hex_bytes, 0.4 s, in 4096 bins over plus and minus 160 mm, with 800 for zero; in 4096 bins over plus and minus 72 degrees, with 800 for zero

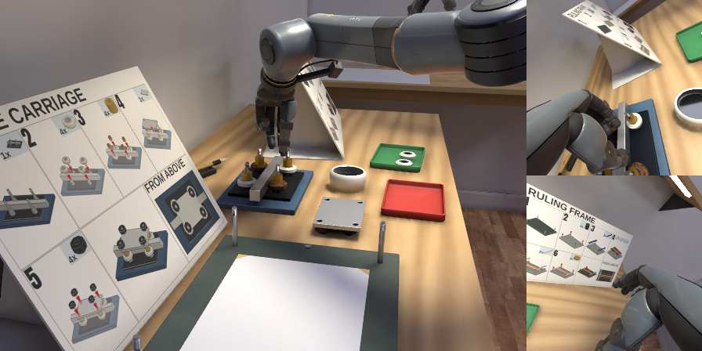R 411 101 1366, 0 100 0, -74 0 68, 96, tips 17 -13 122, 29 106 123, 6 107 125, -18 107 121. L 32 293 1000, 0 100 -1, 20 -1 -98, 34, tips 17 -21 124, 26 -73 125, 6 -71 125, -13 -40 67. Camera 395, 0 34 94, 100 0 0

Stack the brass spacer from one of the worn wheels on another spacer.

7FE8008008008008010008008008008008008008008008008008008006A05228297FA7F7A3ED678087867E67FE8347F380082A7F37FF8007EE
